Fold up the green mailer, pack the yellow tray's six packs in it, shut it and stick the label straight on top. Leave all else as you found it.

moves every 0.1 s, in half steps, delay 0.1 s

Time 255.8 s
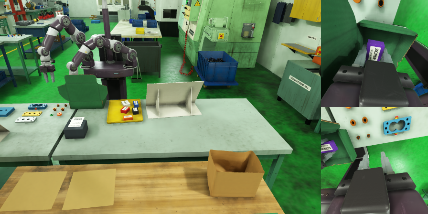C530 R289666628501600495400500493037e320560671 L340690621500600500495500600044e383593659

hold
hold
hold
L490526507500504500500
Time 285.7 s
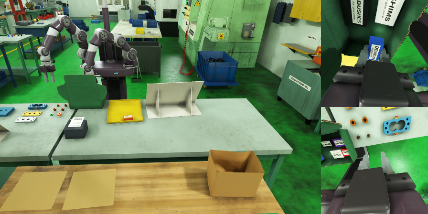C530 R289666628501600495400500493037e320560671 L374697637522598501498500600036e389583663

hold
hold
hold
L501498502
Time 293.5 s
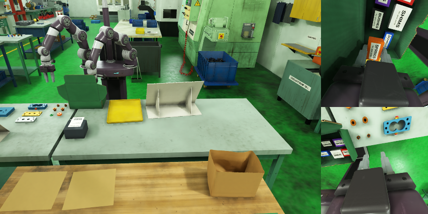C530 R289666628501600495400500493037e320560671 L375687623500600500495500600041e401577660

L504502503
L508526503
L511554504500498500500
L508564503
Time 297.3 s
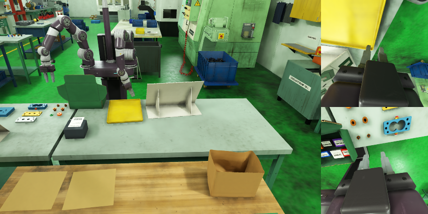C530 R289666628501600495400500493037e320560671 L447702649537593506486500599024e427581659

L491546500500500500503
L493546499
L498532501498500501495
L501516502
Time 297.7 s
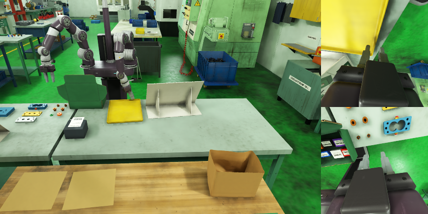C530 R289666628501600495400500493037e320560671 L446710649537593506485499599027e426588656

hold
hold
L501500502500500500478
hold
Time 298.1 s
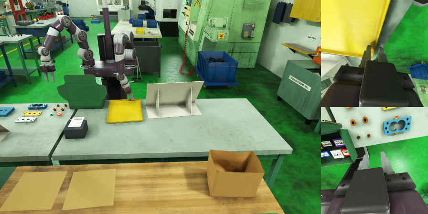C530 R289666628501600495400500493037e320560671 L446712649537593505486500599022e426590656

hold
L501500502
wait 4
L503500483
L504500464
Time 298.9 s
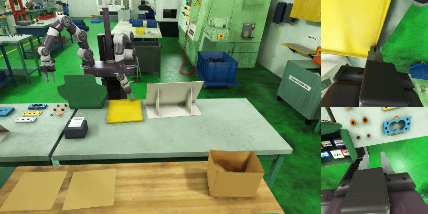C530 R289666628501600495400500493037e320560671 L446712648537593505486500599004e426590655

L508500445500498500500
L508500431498496501500
L506500423498494501500
L501500421497494504500
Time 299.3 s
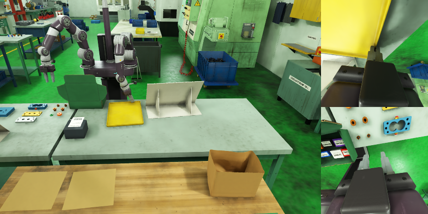C530 R289666628501600495400500493037e320560671 L447712636537593507484499599004e427591649

L488502423496496511500
L473502428495496521500
L452502448495496521500
L437502467495496516500
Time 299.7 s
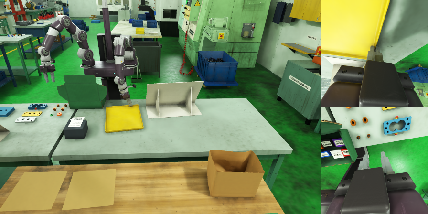C530 R289666628501600495400500493037e320560671 L444712621530595506480500598004e429592642

L445502479496498513500
L464502482497502513518
L484502490498502510500
L496502497499500507500
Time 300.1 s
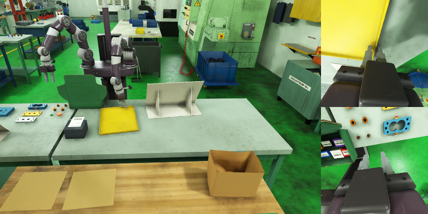C530 R289666628501600495400500493037e320560671 L434712616524597505479500598022e425593641

hold
L502494504
L502472504
L504448498499500503506
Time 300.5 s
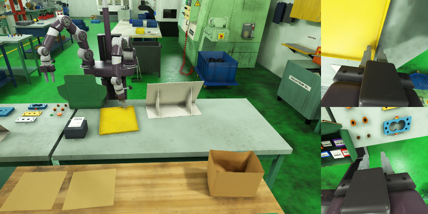C530 R289666628501600495400500493037e320560671 L434712616522598505479500598022e425592641

L516430479503504510500
L531424455504510518503
L542420441504512522500
L543420438504512522503
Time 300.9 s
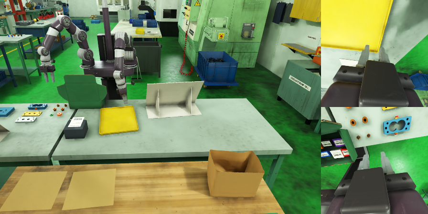C530 R289666628501600495400500493037e320560671 L438697609514599505483497599031e431583644

L541418439505512524500
L538420443504510522500
L533436454503508519500
L522456469502506513500
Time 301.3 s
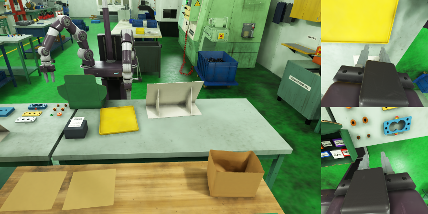C530 R289666628501600495400500493037e320560671 L447680597498600507492493599034e441578646

L513476485501504506500
L504492496501502502505
hold
hold
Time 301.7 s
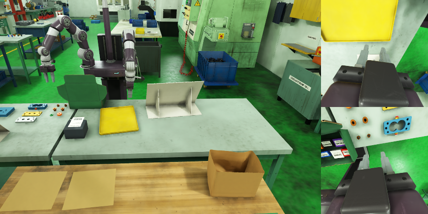C530 R289666628501600495400500493037e320560671 L449677594494599509495491599039e444579645

L501498502500498500497
hold
hold
B500499500
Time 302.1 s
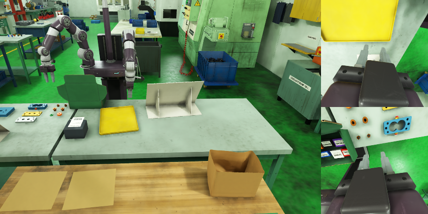C530 R289666628501600495400500493037e320560671 L449676594494599509494491599036e444579645

B496493500
B490481500
B483467500
B478455499
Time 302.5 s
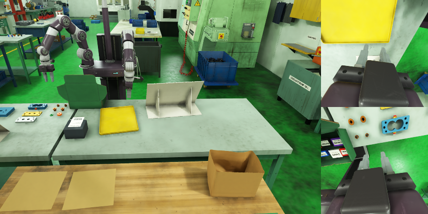C530 R286666629500600495400500493037e317560673 L446677596493599509494491599036e441579646

B474448499
B473447499
B475450499
B479457499
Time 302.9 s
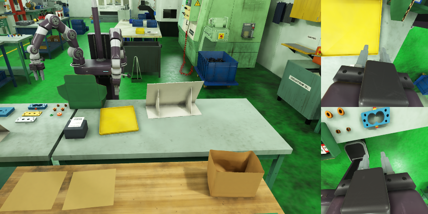C530 R261666640501600494400501493037e296560681 L421676606495599509494491599036e420579655

B484468500
B490482500
hold
hold
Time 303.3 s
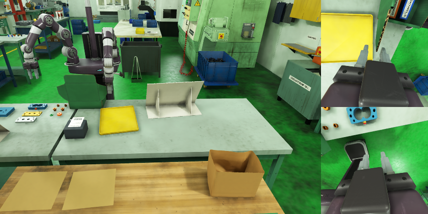C530 R249666645501600494400501493037e281560687 L409676610495599509494491599036e405579660

hold
hold
hold
hold
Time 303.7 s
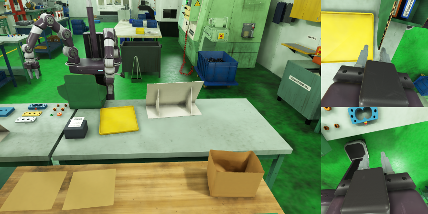C530 R251666644500600495400500493037e281560687 L410677610494599509494491599036e405579661

hold
hold
hold
hold
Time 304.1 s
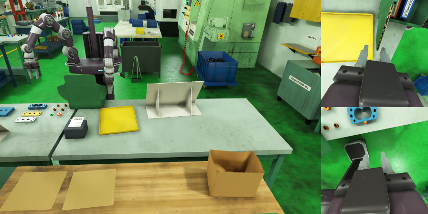C530 R250666644501600495400500493037e281560687 L410676610494599509494491599036e405579661

R523504484500480500500
R549508464502458499500
R576514442503438496500
R594518429503422496500 L502500499
